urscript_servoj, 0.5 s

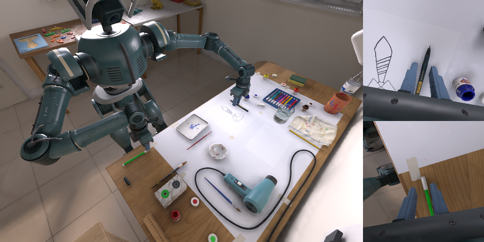R joints 72 38 -79 118 -103 95 -8, 376 -114 47, 0 2 -100, 100 -7 0, 26. L joints 65 69 -72 85 82 -84 14, 461 455 14, 0 0 -100, 1 100 0, 24. Torso joints 268. Base. Camera 788 -262 674, -50 44 -75, 66 75 0
servoj([1.2482, 0.6680, -1.3760, 2.0654, -1.7980, 1.6651, -0.1363]) # right
rq_move(194) # right
servoj([1.1354, 1.2107, -1.2530, 1.4844, 1.4333, -1.4665, 0.2460]) # left
rq_move(201) # left
set_torso([0.268])
set_base([0.000, 0.000, 0.0000])

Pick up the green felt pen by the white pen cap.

servoj([1.1966, 0.6691, -1.4148, 2.0457, -1.8674, 1.6149, -0.1512]) # right
set_base([0.000, 0.000, 0.0001])
